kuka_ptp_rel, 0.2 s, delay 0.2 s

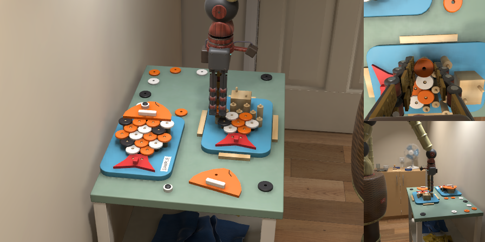R joints -26 19 36 95 0 28 -3, 511 237 857, 1 0 -100, 50 -87 0, 34. Torso joints 244. Base. Camera -244 1334 1669, 52 -65 -55, -79 -62 -2

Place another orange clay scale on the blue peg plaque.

PTP_REL {A1 0.09, A2 0.42, A3 0.19, A4 -0.20, A5 0.00, A6 -0.41, A7 -0.10}
GRIP(29.2)
